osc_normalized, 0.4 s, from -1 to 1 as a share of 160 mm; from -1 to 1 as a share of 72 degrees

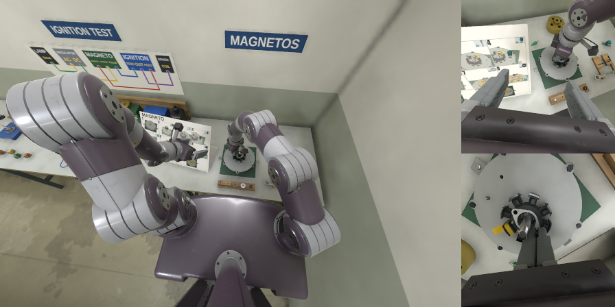R 473 36 886, -1 -1 -100, -79 62 0, 6. L 348 201 1115, 61 -31 -73, -46 -89 0, 94. Base. Camera 7 9 1687, 49 6 -87, 11 -99 0

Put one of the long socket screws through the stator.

[0.000, -0.005, 0.000, 0.000, 0.000, 0.000, 0.55, 0.000, 0.000, 0.000, 0.000, 0.000, 0.000, -1.00, 0.000, 0.000, 0.000]
